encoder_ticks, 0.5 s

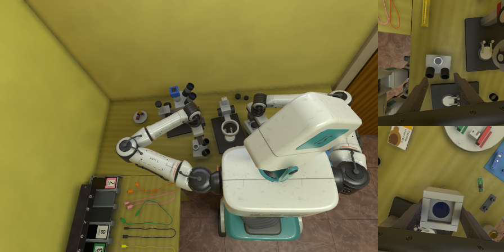R joints 85 15 -102 92 -96 77 143, 430 -21 87, -1 0 -100, -91 -42 0, 83. L joints 99 71 -100 130 -89 87 -15, 341 280 189, 0 0 -100, 97 26 0, 68. Torso joints 374. Base. Camera -135 156 1240, 45 15 -88, 2 -99 -16
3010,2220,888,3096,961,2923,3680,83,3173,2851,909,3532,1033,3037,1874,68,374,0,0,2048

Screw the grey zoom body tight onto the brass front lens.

3010,2220,888,3096,960,2923,3681,123,3173,2851,909,3532,1033,3036,1874,68,374,0,0,2048
